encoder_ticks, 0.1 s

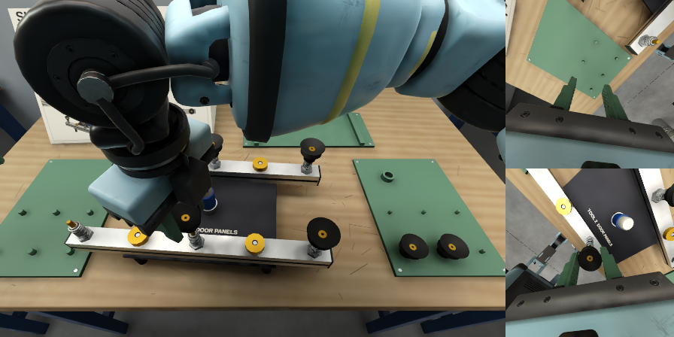R joints 133 -1 -84 102 -75 92 40, 348 87 1010, 0 0 -100, 90 -44 0, 37. L joints 122 75 -74 116 100 -107 -25, 418 388 1017, 0 0 -100, -93 -37 0, 46. Torso joints 383. Base. Head 0 50. Camera 200 0 1281, 65 0 -76, 0 -100 0
3558,2040,1088,3205,1192,3098,2498,37,3438,2897,1210,3366,3183,827,1761,46,383,0,0,2048,2047,2615

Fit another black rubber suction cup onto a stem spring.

3554,2041,1084,3206,1187,3094,2497,36,3438,2897,1210,3366,3183,827,1761,46,383,0,0,2048,2047,2615
